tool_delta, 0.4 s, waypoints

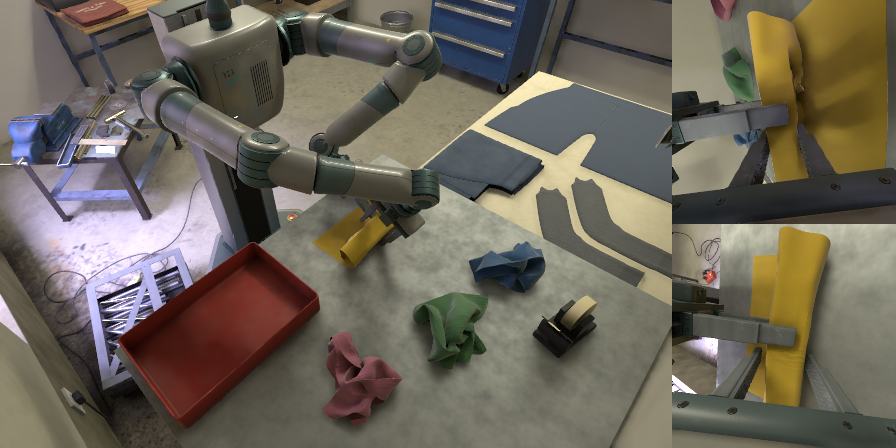R 59 846 760, -35 87 35, 61 50 -61, 71. L 87 844 793, 61 51 -61, -35 86 36, 43. Base. Camera 887, -4 73 68, 100 5 0

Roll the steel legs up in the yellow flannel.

R500499499500501500480 L500499499500500500490 B500500500
